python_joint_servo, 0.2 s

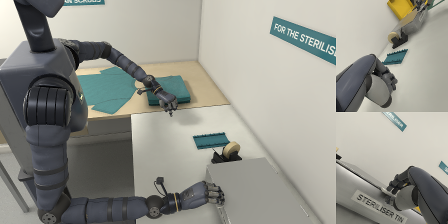R joints -15 12 14 100 -17 8 31, 529 -377 931, 84 -11 -53, 53 -6 85, 9, tips 15 35 125, 21 59 126, 4 59 125, -13 59 122, -28 61 109. L joints 63 58 -95 97 -47 12 111, 530 165 922, 21 -32 -93, -50 78 -38, 0, tips 22 -44 80, 18 -48 125, 6 -44 74, -10 -40 66, -22 -39 60. Torso joints 793. Base. Camera 236 -794 1611, 23 80 -56, 96 -28 -1
right.servo_j([-0.259, 0.208, 0.245, 1.743, -0.290, 0.143, 0.547])
right.gripper.move(0.009)
right.move_thumb(0.015, 0.035, 0.125)
right.move_index(0.021, 0.059, 0.126)
right.move_middle(0.004, 0.059, 0.125)
right.move_ring(-0.013, 0.059, 0.122)
right.move_little(-0.028, 0.061, 0.109)
left.servo_j([1.095, 1.018, -1.664, 1.701, -0.813, 0.214, 1.938])
left.gripper.move(0.000)
left.move_thumb(0.022, -0.044, 0.080)
left.move_index(0.018, -0.048, 0.125)
left.move_middle(0.006, -0.044, 0.074)
left.move_ring(-0.010, -0.040, 0.066)
left.move_little(-0.022, -0.039, 0.060)
torso.move(0.793)
base.move(0.000, 0.000, 0.000)

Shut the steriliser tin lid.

right.servo_j([-0.261, 0.203, 0.249, 1.735, -0.291, 0.157, 0.544])
right.gripper.move(0.006)
right.move_thumb(0.014, 0.037, 0.124)
right.move_index(0.021, 0.058, 0.125)
right.move_little(-0.027, 0.060, 0.109)
left.servo_j([1.095, 1.018, -1.664, 1.702, -0.813, 0.213, 1.938])
left.move_index(0.017, -0.048, 0.125)
